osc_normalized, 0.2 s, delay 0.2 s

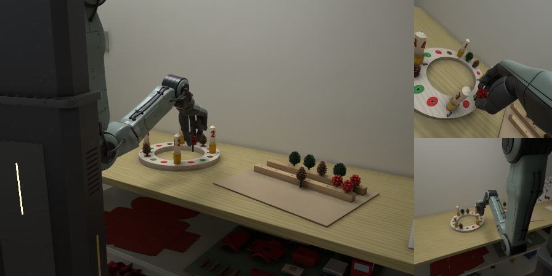R 547 -129 113, 15 -3 -99, 98 -15 15, 26, tips 19 34 148, 30 78 149, 8 79 150, -13 52 68. Base. Camera -813 -559 506, 93 26 -26, 27 -96 1

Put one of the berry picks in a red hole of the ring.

[0.002, 0.000, -0.004, -0.004, 0.002, 0.014, 0.81, 0.000, 0.000, 0.000, 0.000, 0.000, 0.000, 0.000, 0.000, 0.000, 0.000, 0.000, 0.000, 0.000, 0.000, 0.000]
